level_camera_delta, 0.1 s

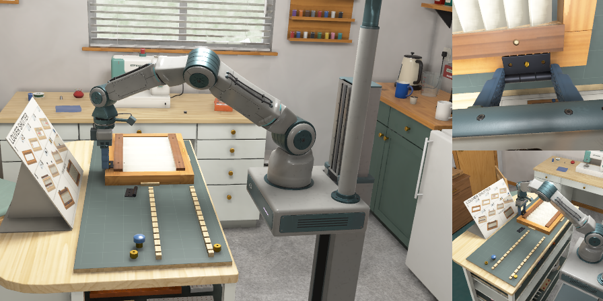R -364 643 1646, 0 100 0, 18 0 -98, 59. Base. Camera 708, 2 33 94, 100 -6 0

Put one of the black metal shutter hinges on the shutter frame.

R500506500500500500490
